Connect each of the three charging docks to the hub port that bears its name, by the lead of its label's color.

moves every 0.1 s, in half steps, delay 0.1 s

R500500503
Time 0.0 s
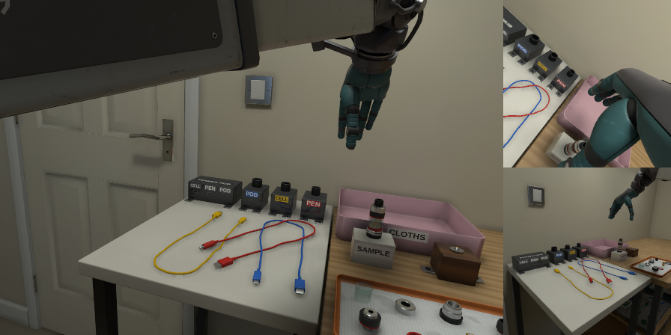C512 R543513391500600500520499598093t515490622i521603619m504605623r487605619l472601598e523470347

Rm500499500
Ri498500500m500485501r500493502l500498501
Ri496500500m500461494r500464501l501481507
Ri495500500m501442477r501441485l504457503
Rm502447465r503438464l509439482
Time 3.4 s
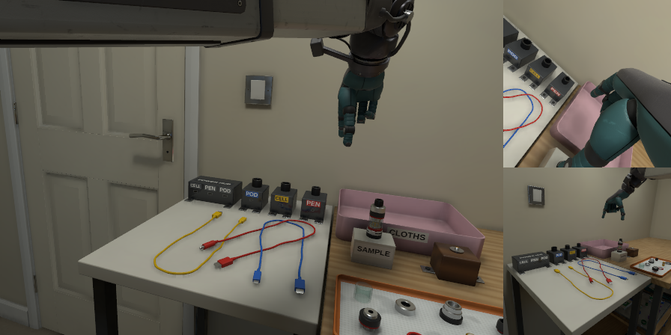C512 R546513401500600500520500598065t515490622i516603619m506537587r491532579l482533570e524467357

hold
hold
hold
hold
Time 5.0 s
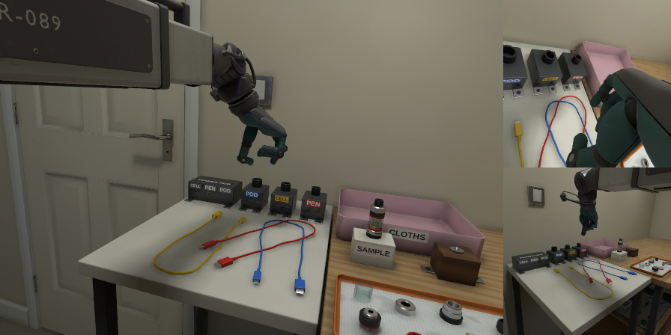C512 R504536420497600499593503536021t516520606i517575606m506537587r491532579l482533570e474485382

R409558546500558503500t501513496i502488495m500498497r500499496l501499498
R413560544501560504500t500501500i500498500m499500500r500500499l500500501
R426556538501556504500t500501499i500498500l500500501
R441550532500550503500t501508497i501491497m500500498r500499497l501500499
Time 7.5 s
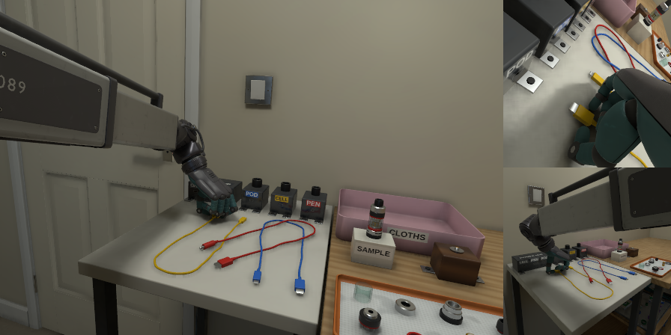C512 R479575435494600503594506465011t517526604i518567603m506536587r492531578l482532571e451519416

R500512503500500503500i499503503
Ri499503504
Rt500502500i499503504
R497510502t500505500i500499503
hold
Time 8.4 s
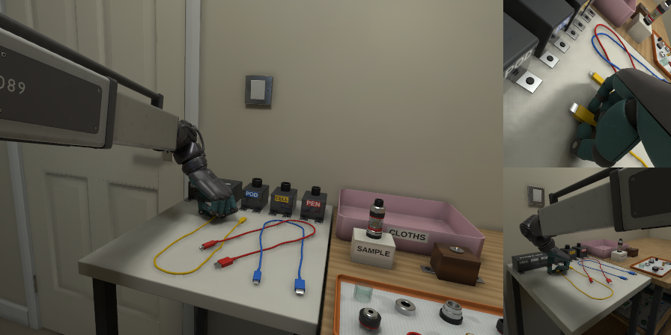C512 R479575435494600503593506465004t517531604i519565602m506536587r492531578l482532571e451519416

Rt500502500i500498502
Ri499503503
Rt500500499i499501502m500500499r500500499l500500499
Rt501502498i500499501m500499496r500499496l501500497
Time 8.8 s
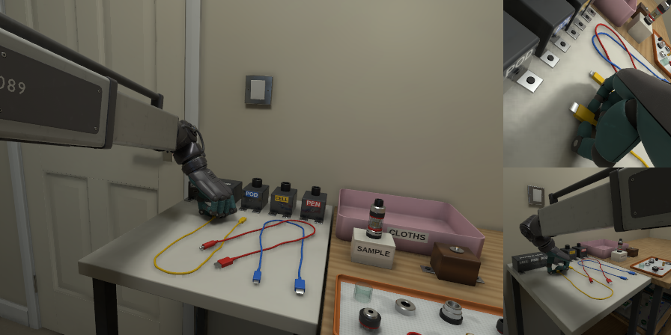C512 R479576435494600503593507465001t517533604i519562602m506536587r492531578l482532571e451519416

Rt501504498i500497501m501498496l502499496
Rm501498496r500499496
Rt500505499i500496501m500498496r500499496l502499496
Rt500505498m500498496r500499496l501499496
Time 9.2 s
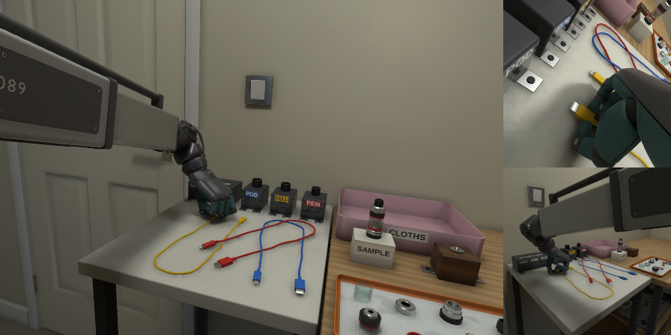C512 R479576435494600503593507465000t518534603i519562601m507534583r492530575l483531567e451519416

Rm500499496r500499496
R498506501t500506498m500499496r500499496l501499496
R498496501i500496500m500499496r500499496
R496488501m500499496r500499496l501500497
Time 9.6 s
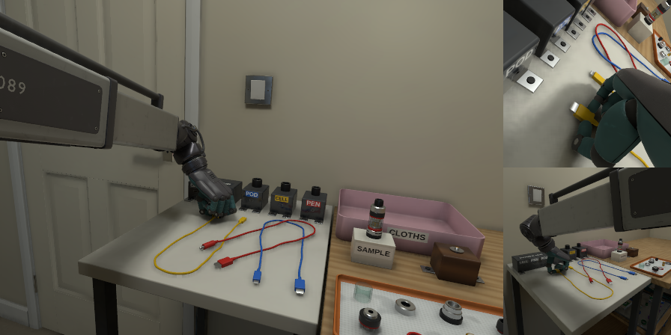C512 R479576435494600503593507465000t518534604i519561602m507533578r492529571l483530562e451519416

R483482498500494500500i501495499m500499496r500499496
R466480495499488498500
R444486490499482498500t501506497i501494498m500500497r500500496l500501499
R429494486499480498500
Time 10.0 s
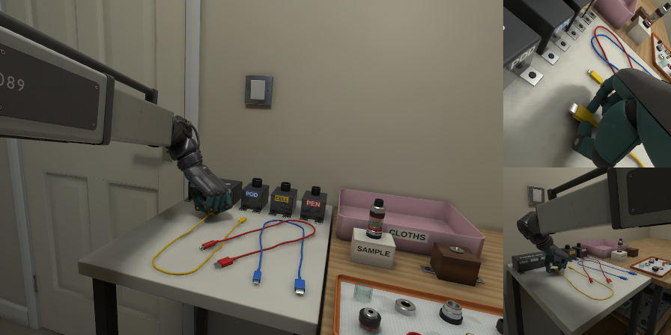C512 R475572435494600502595506469000t517534604i519562604m507532574r492528567l484530559e447516414

R425502484499480498500
R432508486500482500500i501494497m500501498r500500497l500501499
R450514490500486500500
R471518495500490500500
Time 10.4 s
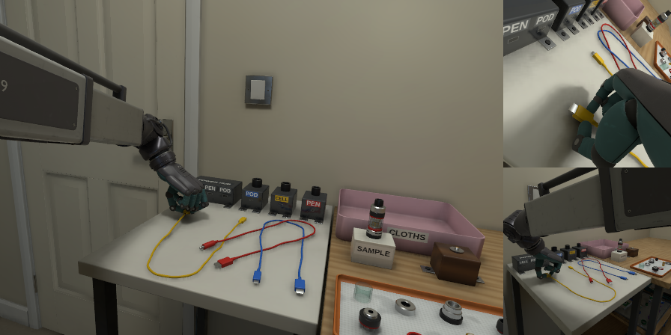C512 R460572431495600501598505483000t517534604i519561604m507532572r492528565l483531557e433516407

R488514497500494500500
hold
hold
hold
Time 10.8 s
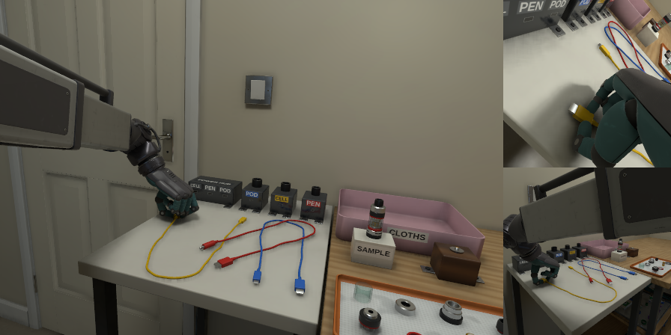C512 R456575430496600501599504488000t517534604i519561604m507533570r492528564l483531556e429518405

Rt500503499i500497499
R501500502t499500500i500499500r500500501
Rt500499500i500501500r500500501
Rr500500499
Rt500499500i500501500r500500499
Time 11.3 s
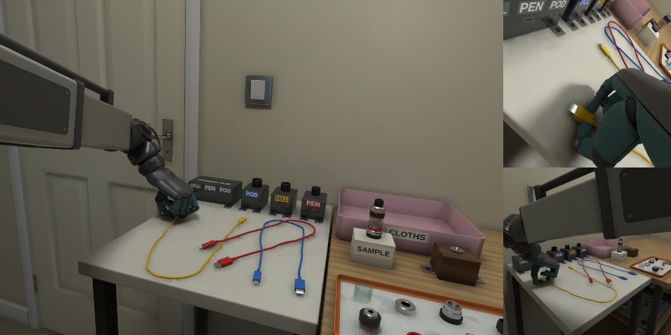C512 R456575431496600501599504488000t517533605i518562604m507533570r492528565l483531557e429518405

Rt500498500i500501500
Rt500494500i499505500m500500501r500500501
Rt500492500i499508501m500501508r499501505l499501504
Rt500495500i499506501m500501511r499501506l500500506
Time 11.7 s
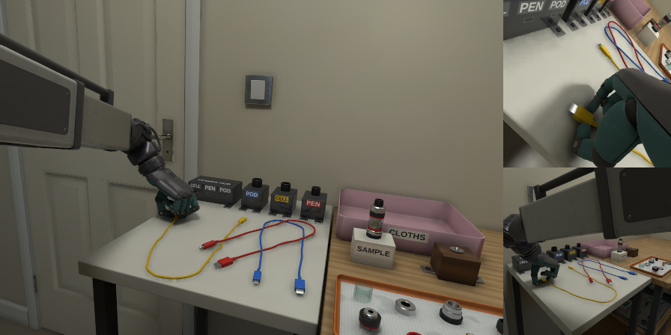C512 R456575431496600501599504488003t517531605i518564604m507533570r492528564l483531557e429518405

Rt500498499i499504501m500502509r499503507l500500510
Rm499503508r500502508l500500506
R503500500i499502501m499502506r500502507l500500506
R503498500l500500504
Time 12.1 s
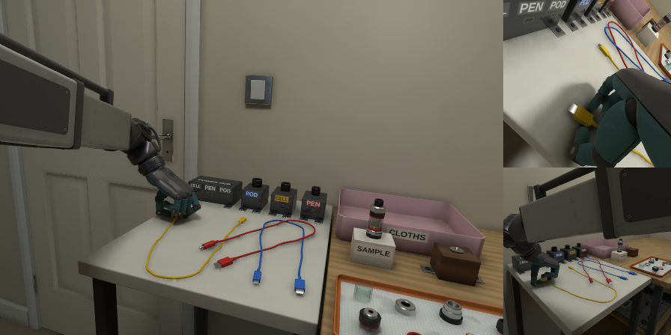C512 R456575431496600501599504488012t517525604i517569605m507534581r492530573l482531565e429518405

R503496500m500501503l500501505
R501490502
R501482502i500499500l500501502
R507470500
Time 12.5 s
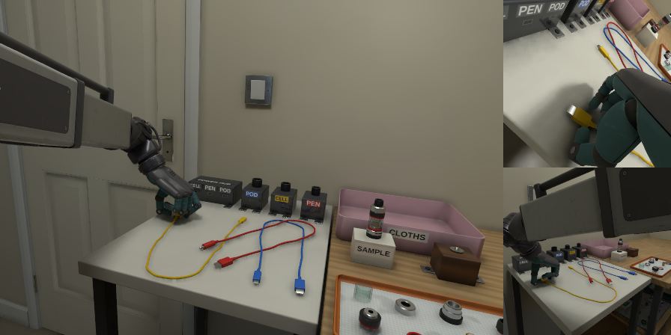C512 R456574431496600501599504488013t517526604i517571606m506536586r492531578l482532570e429517405

R516456498
R536446498501504502500
R564446494500508503500
R590452492501514504500
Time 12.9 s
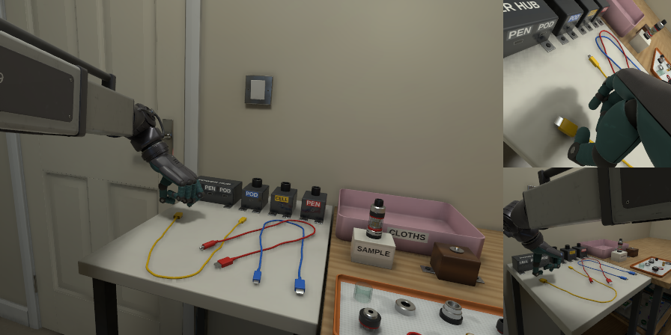C512 R459565430495600501599505487013t517525604i517570606m506536586r492532578l482532570e433510405

R608464491501518504500
R611478491501520504500
R604492491501520504500
R585506493501518504500
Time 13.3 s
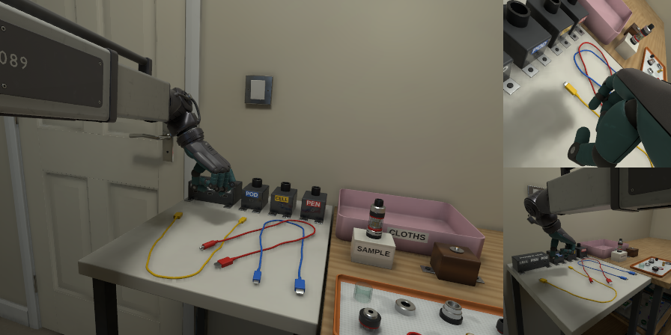C512 R480557428492600502596509475013t517526604i517570606m506536586r492532578l482532570e452502406

R561518494500514503500
R535520496501510502500
R514512499
hold
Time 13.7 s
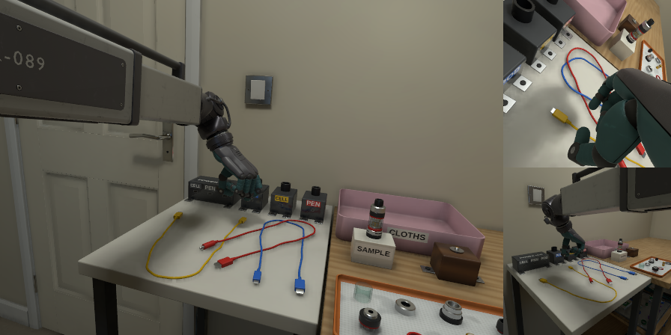C512 R494559427489599504593512465013t517526604i517570606m506536586r492532578l482532570e465504407

hold
hold
hold
R503526508t500502500i500498499
R507552512500502500500i500497499
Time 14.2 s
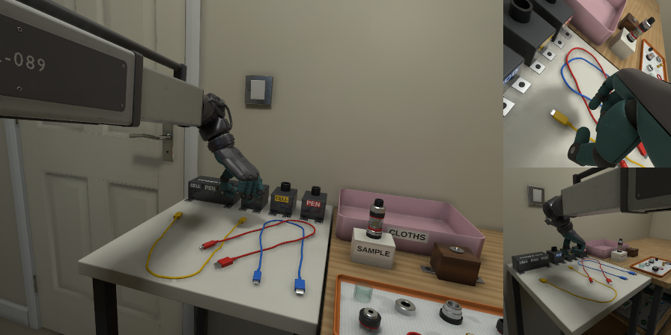C512 R494560427489599504593512465013t517526604i517570606m506536586r492532578l482532570e466504407

R507568512t500507498i501492497m500499498r500499497l501500498
R506566511t500501500i500499500m500500501r499500500l500500501
R504552505t501505499i501494498m500500499r500499498l501500499
R501534502t500498501i499502501m500501502r500500501l500501502
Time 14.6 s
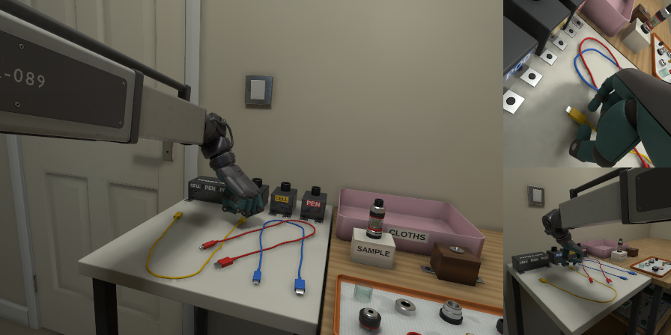C512 R495572430489599504592512464005t517530603i518565604m506535585r492531577l482532569e467515410

R500518500
Ri499506504
R497512502498500501500i498507506
Ri498508506
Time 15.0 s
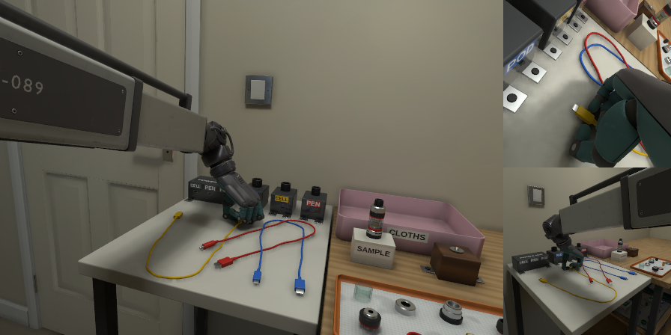C512 R496576429490599505593511464006t517529604i519562601m506536587r492531578l482532570e467518410

Rt500501500i499504505
Rt500505500i499499504
R500514503
Rt500505500
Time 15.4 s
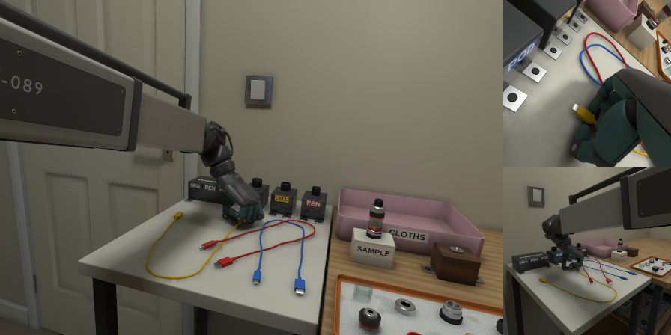C512 R496576429490599504593511464005t517530604i519562601m506536587r492531578l482533570e467518411

R497514502i500499503
Rt501503501i500499503
Rt501500500i499502503m500500499
Rt501502499i500500502m500499497r500499497l501499498
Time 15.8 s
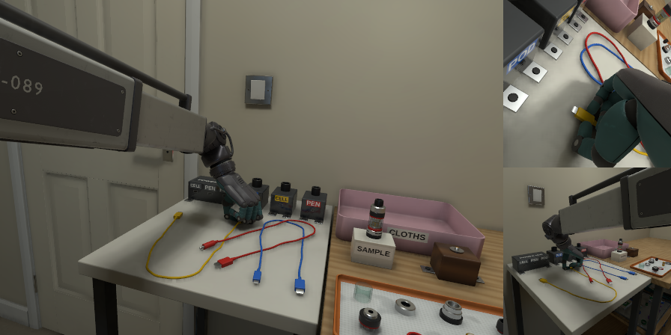C512 R496576430490599504593511464000t517534603i520558601m506536587r492531578l482533570e467519411

R498510501t501503498i500499501m500498496r500499496l502499496
R498500501t501503499i500499502m500498496
R500488500t500504499i500497502m500498496r500499496l502499496
R502472496i500497501m500498496r500499496l501499496
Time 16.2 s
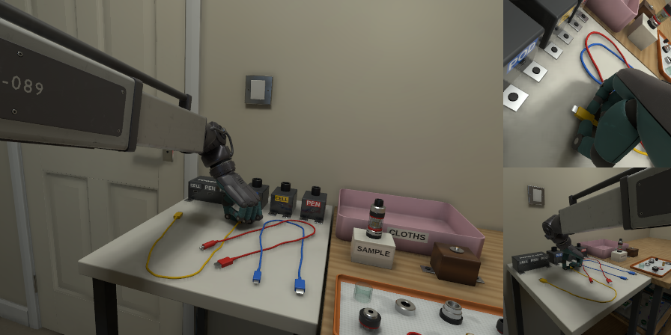C512 R496576430490599504593511464000t518535603i520558601m506535583r492530575l483531567e467518411

R509460488t500504498i501494498m500499496r500499496
R528458474498496497500i501493496m500499496r500499496l501499496
R548462464498494494500m500499496r500499496l501500496
R562476463497492492500i501494497m500499496r500499496
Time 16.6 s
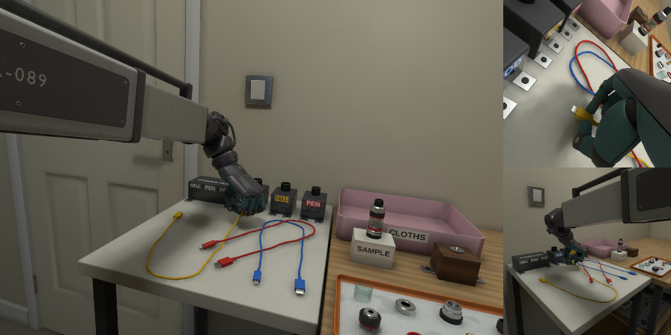C512 R498569427490599503593510465000t518536604i519559603m506533579r492529572l483530563e469512408

R567494466497492492500m500499496r500499496l500500498
R557512482497492492500m500499496r500499496l500500498
R540518497
R522514503500498497500m500500497r500500497l500501499
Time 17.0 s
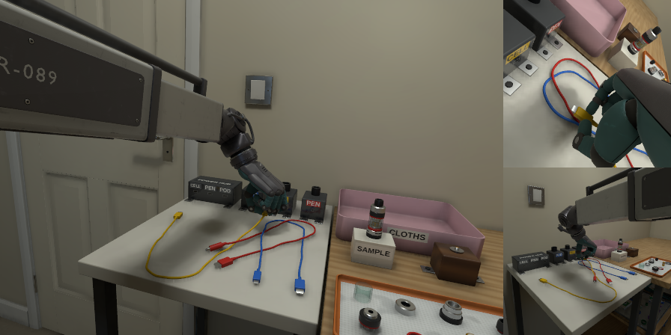C512 R511566420495600501595505470000t518536604i519559603m507532574r492528567l483530559e477511401

hold
hold
Rt499504498m500501498r500501498l501500500
hold
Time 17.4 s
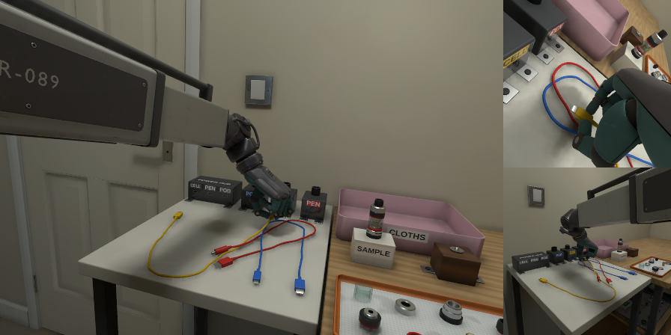C512 R514568420496600501596504471000t518536604i519559603m507532571r492528565l483531557e479513401

hold
Ri501493496r499500498
R498500501
hold
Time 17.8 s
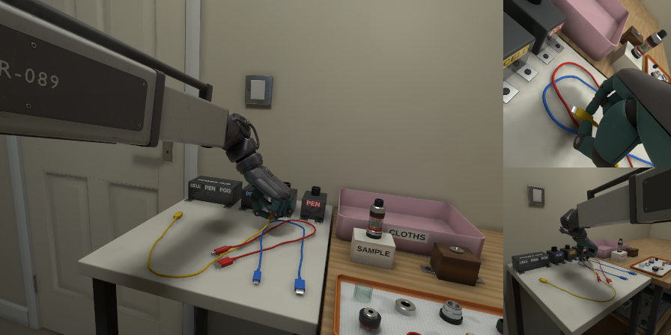C512 R514568420496600501596504471000t517536604i519559603m507533570r492529565l483531557e479513401

hold
hold
R511502524501504512500t501509495i502490493m500500502r500501499l500500502
R520504550503508520500t502514491i504485489
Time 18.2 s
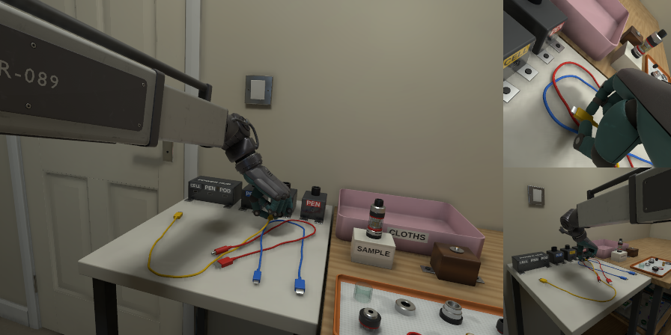C512 R514568420496600501596504471000t517535605i519558603m507533570r492528564l483531556e479513401

R525504566505508519500t502516490i504484488m500500501
R525504566504506512500t502518489l501500501
R520502555i504484489m500500499l501500500
R512500539r500500498
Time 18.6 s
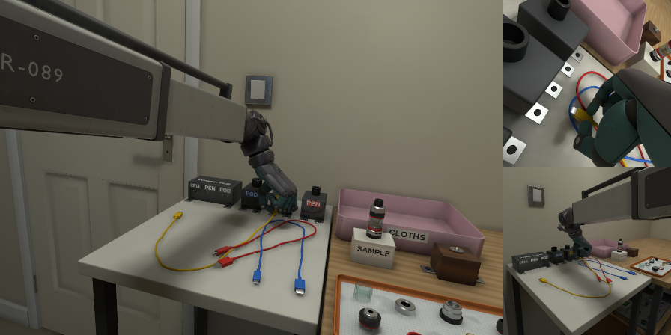C512 R518569433484599504593516466000t517536605i519557602m507533571r492529565l483531557e488512414

R507500520
hold
R500500500
hold
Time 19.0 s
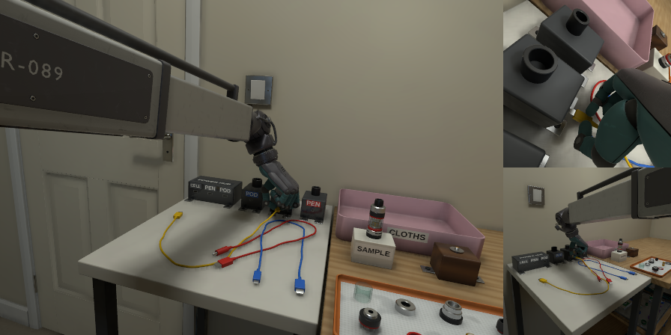C512 R520569438484599504593517466000t517535606i519556602m507533570r492529564l483531557e490512419

hold
Rt502520484i501492496
Rt503517488i500497503
Rt503514491i499499506
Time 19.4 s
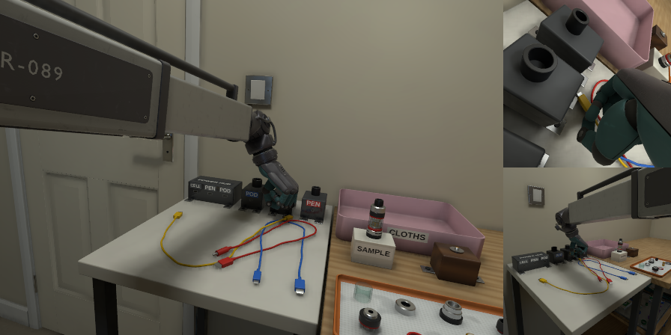C512 R519569438484599505593517466000t517544601i523542590m507532570r492529564l483531557e490512419

R500494497t503513491i500499504l500500501
R496476485t502504497i498507507m500500504r499500503l500500505
R495456474500504500500t501490500i496520512m500501506r499501506
R499444468499518498500t500483500i495526513m500503510r499502512l500501509
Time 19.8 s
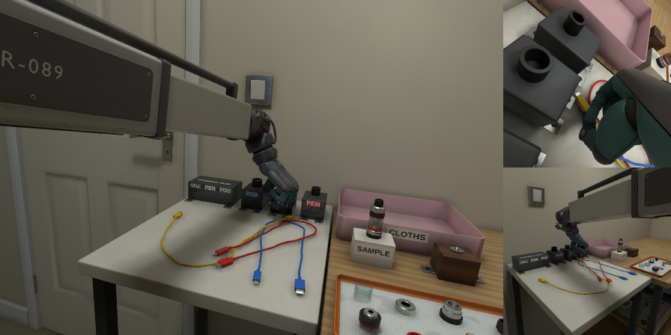C512 R519567437484599505593517466000t516546603i523542591m507532571r492529564l482531558e490510417

R506450475498532497500t501482500i495525513m500502508
R512474493498540494500t501488500i497517508r500501507
R516498508498542494500m500501503l500501506
R514512512496536495500m500501503
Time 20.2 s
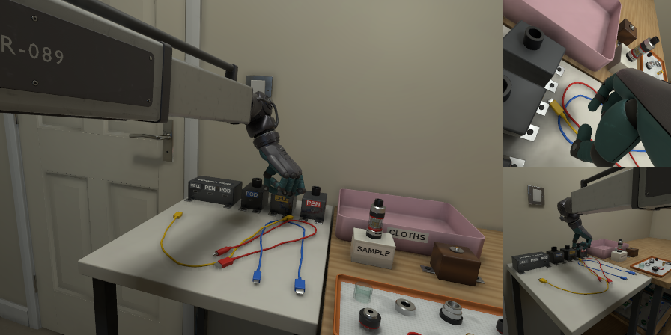C512 R520557432488599507584514448008t517528604i518568604m507535581r491531576l482531566e491502417

R510516510498526497500r500501501
R504510505499514498500m499501503
Rm499501503
hold
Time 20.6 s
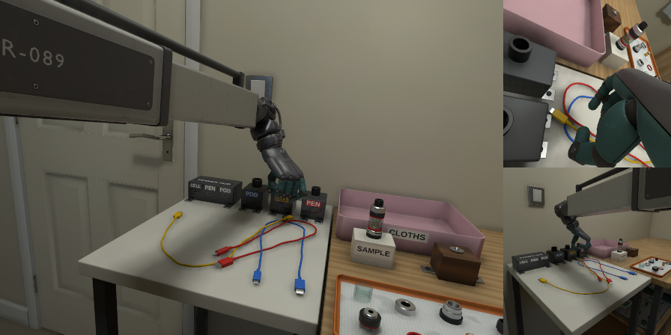C512 R522560434492599508572511432011t517526604i518570606m507536584r492532578l482532570e493505423

hold
R506506505499484498500t500501500i500499500m500500501
R510516510499466498500t500504499i500496499r500499498l500500499
R516530515499456498500t500501500i500498500r500500499l500501500
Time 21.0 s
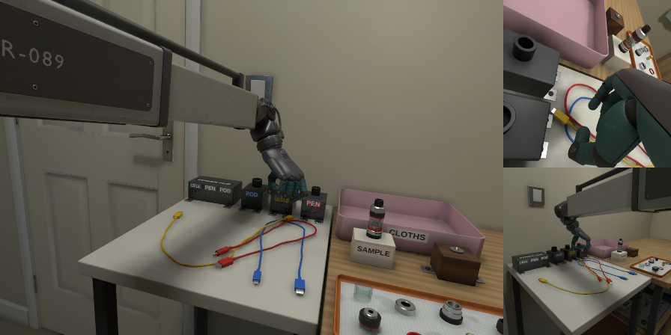C512 R523561434492599507578510438011t517527604i518569606m506536586r492532578l482532570e493505423

R522544516498456497500t500503499i500497499
R521550514499470498500t500499500i499500500
R513548510i500500499
R508538507502496499500i500501500
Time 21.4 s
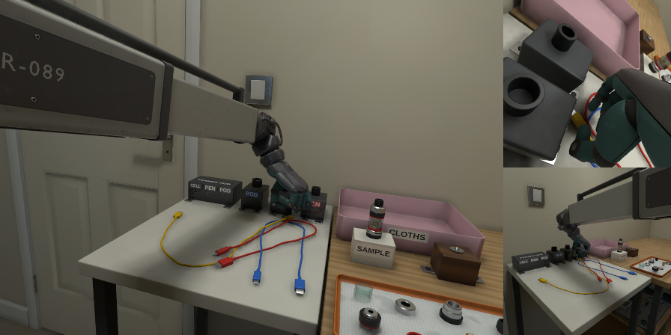C512 R527570437491600503591509459008t517529604i518567605m506536586r492532578l482533570e494513421

R504528502502500499500
R500514497500506500500
R497504492499512498500
R494502492499516498500
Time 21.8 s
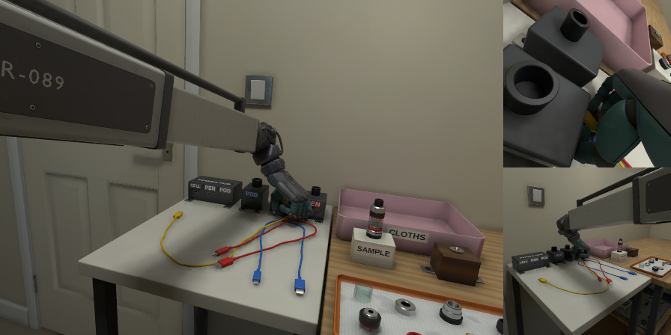C512 R527575437492600504590509457009t517528604i518567605m506536586r492532578l482533570e494518421

R493502490499516498500
R494502492499516498500
R494502492499516498500i499500501
R494502499499520498500
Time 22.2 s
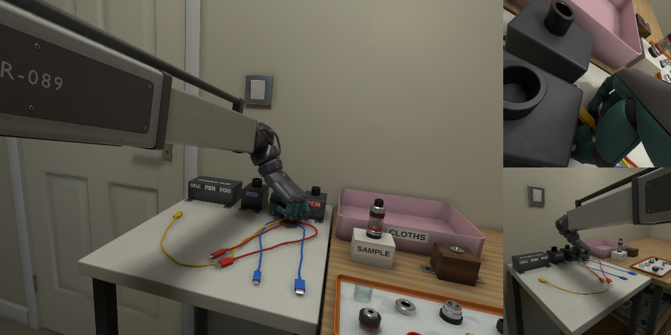C512 R526575435494600504584507447009t517528604i518567605m506536586r492532578l482533570e493519422

R496502505499524498500
R498502507498516501500
R498502504498506501500
hold
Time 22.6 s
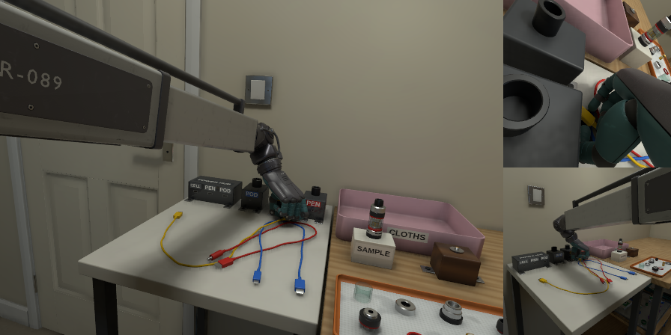C512 R525575436495600504577506436009t517528604i518567605m506536586r492532578l482533570e494519426

R501502502
Rt500501500i500499500
Rt500505500i501495499
hold
R501500502
Rt500502500i500496500
